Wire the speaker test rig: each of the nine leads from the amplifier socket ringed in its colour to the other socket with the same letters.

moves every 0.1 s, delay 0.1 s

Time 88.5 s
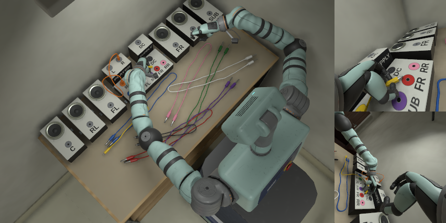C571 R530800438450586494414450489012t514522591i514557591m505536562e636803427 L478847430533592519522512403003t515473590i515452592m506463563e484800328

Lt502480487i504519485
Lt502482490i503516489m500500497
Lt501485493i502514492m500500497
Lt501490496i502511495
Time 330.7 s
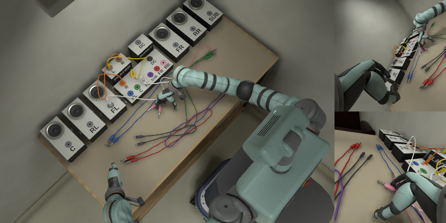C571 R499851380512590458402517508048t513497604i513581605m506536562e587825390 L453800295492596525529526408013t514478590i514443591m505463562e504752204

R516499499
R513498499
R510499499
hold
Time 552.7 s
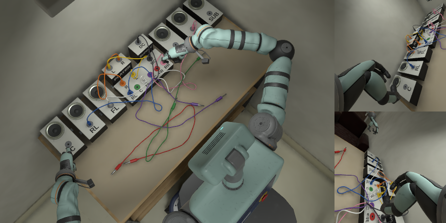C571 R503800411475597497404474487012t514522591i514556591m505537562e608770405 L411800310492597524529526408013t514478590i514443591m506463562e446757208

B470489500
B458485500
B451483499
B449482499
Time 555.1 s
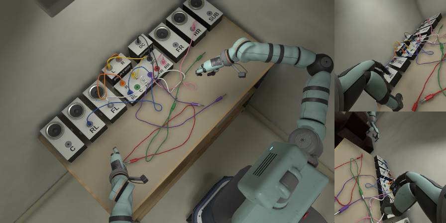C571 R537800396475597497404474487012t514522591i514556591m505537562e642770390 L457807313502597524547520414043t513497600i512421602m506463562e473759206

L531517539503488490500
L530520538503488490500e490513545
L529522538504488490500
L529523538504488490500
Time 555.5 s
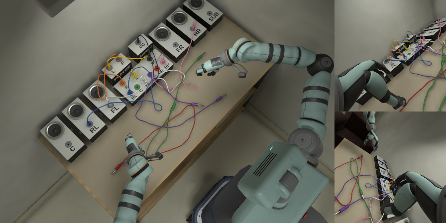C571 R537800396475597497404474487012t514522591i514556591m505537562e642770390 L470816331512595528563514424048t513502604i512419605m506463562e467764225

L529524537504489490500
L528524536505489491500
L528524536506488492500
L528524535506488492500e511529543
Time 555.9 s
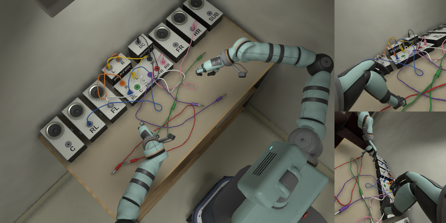C571 R537800396475597497404474487012t514522591i514556591m505537562e642770390 L483827348520591537577509437048t513502604i512419605m506463562e466774245

L526523533506489492500e514528540
L524523531506489493500e517529536
L523522529505489493500e519529534
L523520528505490494500e521528531
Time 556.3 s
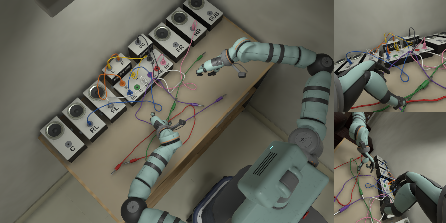C571 R537800396475597497404474487012t514522591i514556591m505537562e642770390 L495838364523585548587504451048t513502604i512419605m506463562e472787263

L521519526506491495500e522526528
L515514519505493496500
L509509511503495497500
L504503504
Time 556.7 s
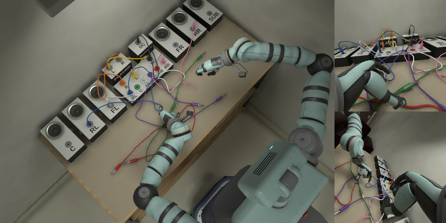C571 R537800396475597497404474487012t514522591i514556591m505537562e642770390 L503845375523579556593500462048t513502604i512419605m506463562e481797275

hold
hold
hold
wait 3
L499498497
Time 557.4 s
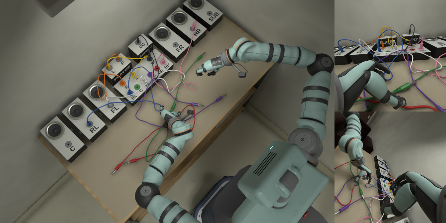C571 R537800396475597497404474487012t514522591i514556591m505537562e642770390 L503846375523579557593500463048t513502604i512419605m506463562e483799276

hold
L499499498
hold
hold
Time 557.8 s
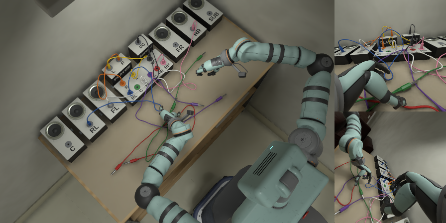C571 R537800396475597497404474487012t514522591i514556591m505537562e642770390 L503846375523579557593500463048t513502604i512419605m506463562e482799276

L506498503499499497500
L513499507497499493500
L517500510496499490500
L518502511496499489500
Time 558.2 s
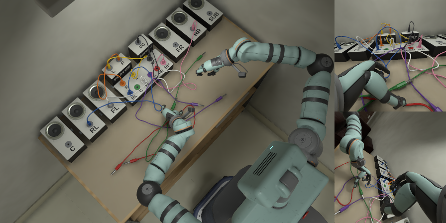C571 R537800396475597497404474487012t514522591i514556591m505537562e642770390 L507846377528579555593492464048t513502604i512419605m506463562e484799278

L513506507498499493500
L506509502e507503505
L504508498500500499500
L506505496
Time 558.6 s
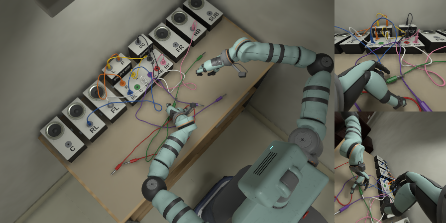C571 R537800396474597497404474487012t514522591i514556591m505537562e642770390 L511850380534578553593483466048t513502604i512419605m506463562e488800282

L510502495
L511499494
L510498495
L508498496
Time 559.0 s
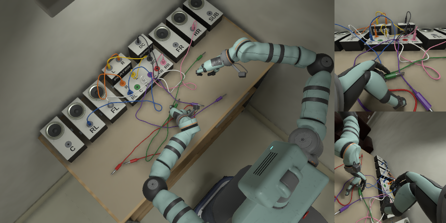C571 R537800396475597497404474487012t514522591i514556591m505537562e642770390 L516851379534578553592483466048t513502604i512419605m506463562e489801282

hold
hold
hold
hold
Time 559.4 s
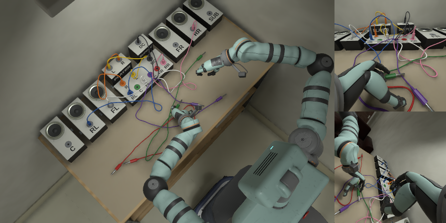C571 R537800396475597497404474487012t514522591i514556591m505537562e642770390 L517851378534578553592483466048t513502604i512419605m506463562e489802282

L500495498t500498497i500505494
L499492498t500493492i500510488
L496489496501500503500t500489487i501511487
L491488494502500505500t500489489i501510491
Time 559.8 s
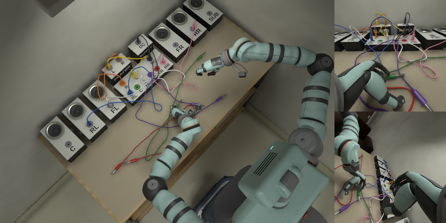C571 R537800396475597497404474487012t514522591i514556591m505537562e642770390 L517849378534578553592483466039t513497600i513428597m506463562e489801282

L487490492503500508500t500490493i501510497
L484493491504500509500t501491497i501511499
L486496492504500508500t501490499i500505500e495508491
L490497494502500506500t500497500i500505500e498511493
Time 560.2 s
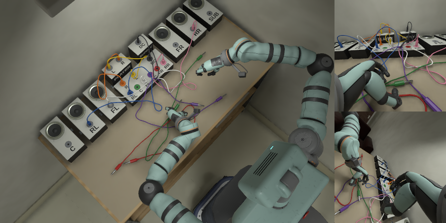C571 R537800396475597497404474487012t514522591i514556591m505537562e642770390 L510846375524579557594496465021t514485591i514440591m506463562e485800279

L496498497501500503500
Lt500501500i500503500
Lt500499500i500501500
Lt501497500
Lt500499500i500501500
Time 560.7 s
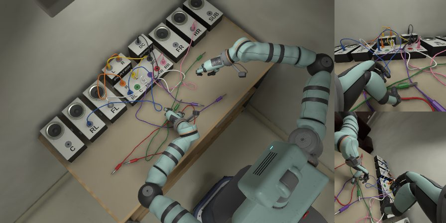C571 R537800396474597497404474487012t514522591i514556591m505537562e642770390 L508846374521579558594500465016t514481591i514443591m506463562e485803276

Lt500498499i500503499
Lt500498500i500500501
Lt500497499i500502499
Lt500499500i500499500
Li500499500
L500499499t500498501i500500501
L500502503500503500500t500498500i500502500
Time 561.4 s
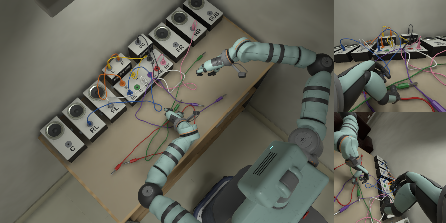C571 R537800396475597497404474487012t514522591i514556591m505537562e642770390 L508846374521579558594500465012t514478590i514444591m506463562e485803276

L502506507500507500500i500501500
L503511512500511500500t500497499i500503499
L503515515500514500500t501500500i500499500
L502515512500512500500i500499500
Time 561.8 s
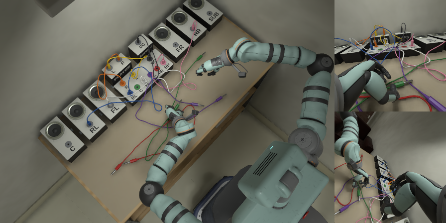C571 R537800396475597497404474487012t514522591i514556591m505537562e642770390 L510850379528579554589500454009t514476590i515446591m506463562e486803278

L502514507501507500500t500501500i500499500
L501511502501503500500
L500506499
hold
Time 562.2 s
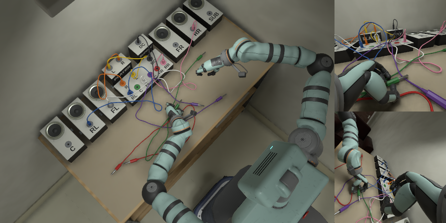C571 R537800396475597497404474487012t514522591i514556591m505537562e642770390 L510857382533579552584500445010t515476590i515445591m506463562e488805279

L500499499
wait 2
Lt500498500i500502500
Lt500496500i500505500
hold
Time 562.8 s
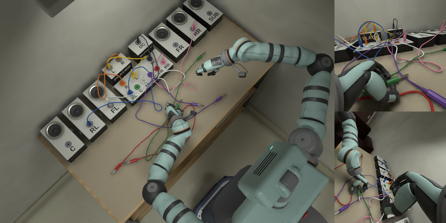C571 R537800396475597497404474487012t514522591i514556591m505537562e642770390 L510857382533579552584500445010t514476590i515445591m506463562e488806279

Lt500497500i500505500
Lt500498500i500505500
Lt500500501i500501500
Lt500496498i501506497m500500499
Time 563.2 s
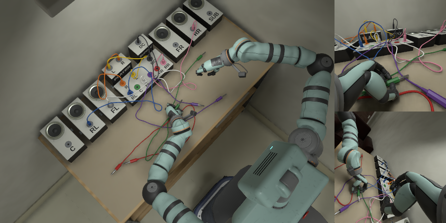C571 R537800396475597497404474487012t514522591i514556591m505537562e642770390 L510857382533579552584500445004t515473590i515450592m506463562e488806279

Lt502489494i503512493m500500497
Lt502484491i503516490
Lt502485492i503515491m500500497
Lt501489495i502511494m500500497
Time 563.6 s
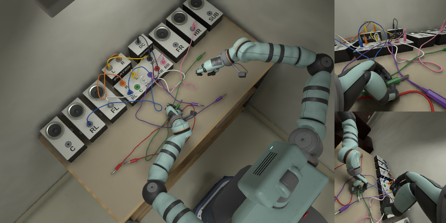C571 R537800396475597497404474487012t514522591i514556591m505537562e642770390 L510857382533579552584500445003t515473590i515451592m506463560e488806279

hold
Lm500500497
hold
Lt501492496i502507496m499500500
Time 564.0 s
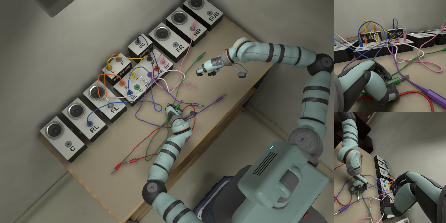C571 R537800396475597497404474487012t514522591i514556591m505537562e642770390 L510857382533579552584500445003t515473591i515451592m506463557e488806279

Lt500499498i500499498m500501504
Lt500503500i499494500m500501506
Lt500504500i499493500m500500505
Lt499505501i498493501m500500504
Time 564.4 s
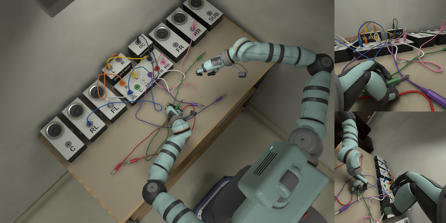C571 R537800396475597497404474487012t514522591i514556591m505537562e642770390 L510857382533579552584500445004t515473590i515450591m505464559e488806279

Lt499503500i499497500
Lt500501500m500500501
Li500501500
Li500501500
hold
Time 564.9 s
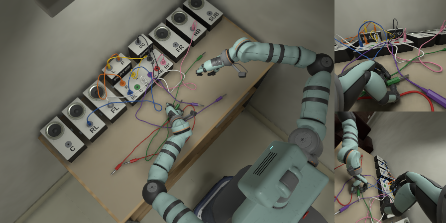C571 R537800396475597497404474487012t514522591i514556591m505537562e642770390 L510857382533579552584500445011t515477590i514444592m505464562e488806279

L500499498
L500500498
hold
hold
Lt500498500i500503500
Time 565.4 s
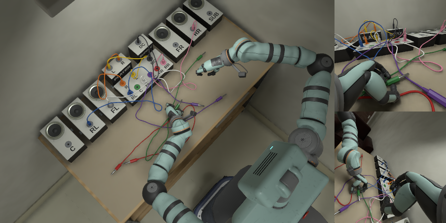C571 R537800396475597497404474487012t514522591i514556591m505537562e642770390 L510857382533579552584500445011t515477590i514444592m505464562e488806279

Lt500495500i501505500
Li501505500
Li501505500
Li500505500
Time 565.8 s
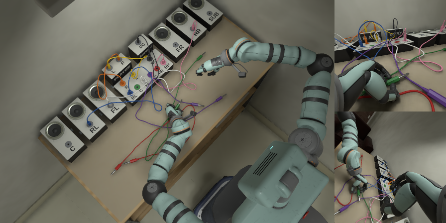C571 R537800396475597497404474487012t514522591i514556591m505537562e642770390 L510857382533579552584500445005t515474591i515448592m505464562e488806279

Lt500499498i500504498
Lt501489494i502513493m500500498
Lt503480488i505519486m500500497
Lt503479487i504520485
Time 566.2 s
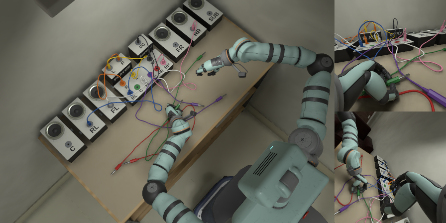C571 R537800396475597497404474487012t514522591i514556591m505537562e642770390 L510857382533579552584500445003t515473590i516451591m505464562e488806279

Lt503481489i501517488m500500497
Lt502486493i502514492m500500497
Lt501490495i502511494
L500498499t501489495m500500497
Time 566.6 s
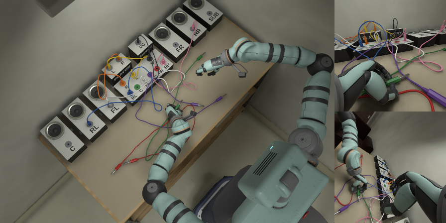C571 R537800396475597497404474487012t514522591i514556591m505537562e642770390 L510857382533579552584500445002t514472590i516452592m505464558e488806279

hold
hold
L501496499m500500498
L500493499e499493502
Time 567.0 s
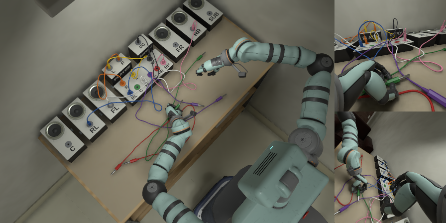C571 R537800396475597497404474487012t514522591i514556591m505537562e642770390 L510857382533579552584500445003t514472590i516452592m505464555e488806279

L500488498
L498482497499501500500
L493478494497502501500m500499499
L485475491495503503500
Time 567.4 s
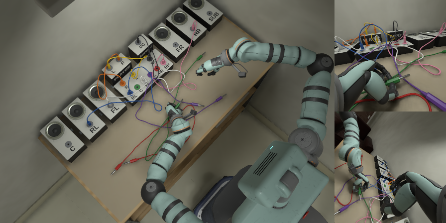C571 R537800396475597497404474487012t514522591i514556591m505537562e642770390 L510853382534579551583500445003t514472590i516452592m505464554e487802279

L476474486492505506500
L468473482489506508500
L464474479487507509500t502487493i502513492e486462490
L463475478487508510500t503484492i503515491e488464489
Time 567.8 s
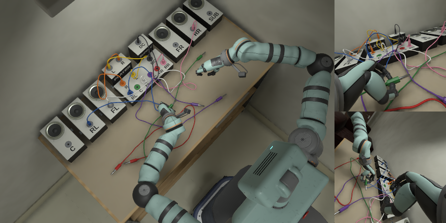C571 R537800396475597497404474487012t514522591i514556591m505537562e642770390 L500843376530587539580500440003t514472590i516452592m505463553e480790276

L462474478488508511500t503482490i503517489
L462476478488507511500t503480488i504519487
L462480478487507512500t503479487i505520485
L462484478488508512500t503478486i505521484
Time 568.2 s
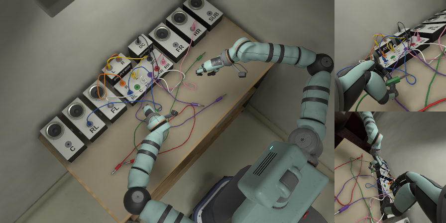C571 R537800396474597497404474487012t514522591i514556591m505537562e642770390 L483833366518596519572500431003t514472590i515452592m505463553e475776269

L462487478489508512500
L462491478489507513500t503480487i505520485
L463492478489507514500t503478485i505521483
L463493478490507514500e497494491
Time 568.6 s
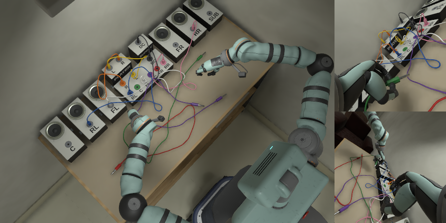C571 R537800396475597497404474487012t514522591i514556591m505537562e642770390 L465828356501600500564500423003t514472591i515452592m505463553e473770264

L463494477490508513500e497494491
L463494477490508513500t503479486i505521484
L463493477491507514500
L463494477492507515500t503481488i504519486
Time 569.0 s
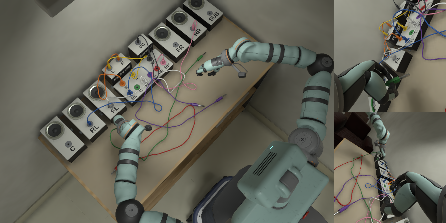C571 R537800396475597497404474487012t514522591i514556591m505537562e642770390 L448825346480597486554499416003t514472591i515452592m505463553e471767259

L463494477492508515500
L463494477493508515500
L463495477493507515500t502484490i503517488m500499499
L464495479494507515500t502487493i503514491e497501492
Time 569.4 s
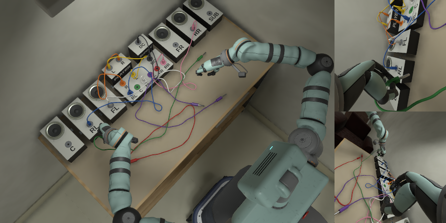C571 R537800396475597497404474487012t514522591i514556591m505537562e642770390 L430823336457588479543500410003t514472591i516452592m505463553e469767252

L464496485495507514500t501489494i502512492
L465498491495506513500i502512493
L465501498496505511500t501487493i503513491
L465502504497505510500t502484491i503516490m500500501
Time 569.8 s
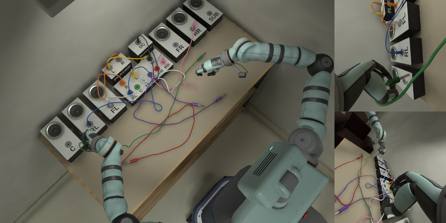C571 R537800396475597497404474487012t514522591i514556591m505537562e642770390 L413822330437574477534500406003t514472591i516452592m505462552e468768249

L466502507497505510500t503482490i504518488
L469503508498504510500t503480488i504519486
L473505507499504509500t503478486i505521484
L479507505499503507500t503477485i505521483
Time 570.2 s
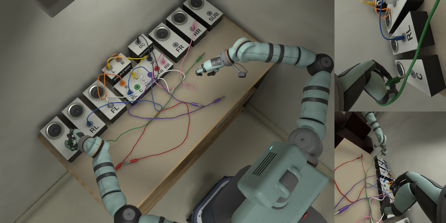C571 R537800396475597497404474487012t514522591i514556591m505537562e642770390 L397823332426563478528499404003t515472591i515452592m505462553e469775256

L488509502499502504500
L496508500500501502500i505522483
L499506499t503479488i504520486m500500499
L501504499t502483491i503516490
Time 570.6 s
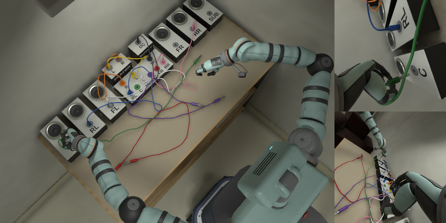C571 R537800396475597497404474487012t514522591i514556591m505537562e642770390 L390827334421558480524499403003t514472591i515452592m505462553e472781263

Lt502487494i503513493
hold
hold
hold
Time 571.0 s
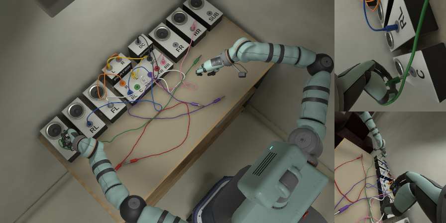C571 R537800396475597497404474487012t514522591i514556591m505537562e642770390 L390828335421557480525500403003t515473591i515452593m505462552e472782263

hold
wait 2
L503498498
L504498497
hold
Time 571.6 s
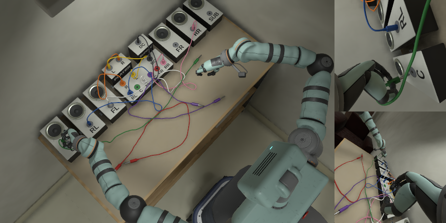C571 R537800396475597497404474487012t514522591i514556591m505537562e642770390 L390828335421558480525500403003t515473591i515452593m505462552e472782263

hold
hold
hold
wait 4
L502500499500500503500
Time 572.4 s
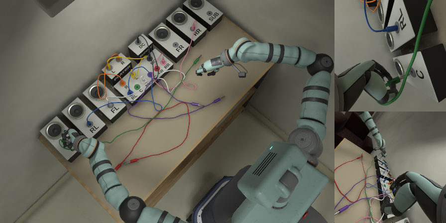C571 R537800396475597497404474487012t514522591i514556591m505537562e642770390 L391828334421557480525500403003t515473591i515452593m505462552e472781263

L503503499501500505500
L504505499501500505500
L503505499501500504500
L503504500
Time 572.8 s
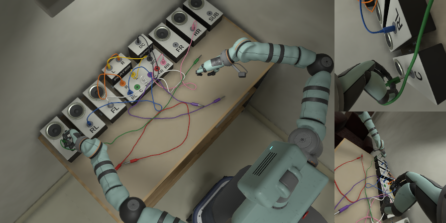C571 R537800396475597497404474487012t514522591i514556591m505537562e642770390 L391830335418553480525502403003t515473591i515452593m505462552e472783262

L502503499500500501500
hold
hold
hold
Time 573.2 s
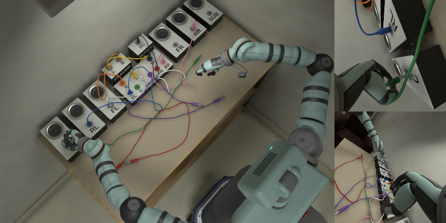C571 R537800396475597497404474487012t514522591i514556591m505537562e642770390 L391832335416551480525503403003t515473591i515452593m505462552e472785262

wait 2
L501501498
L500504499
L499506499
L500506499
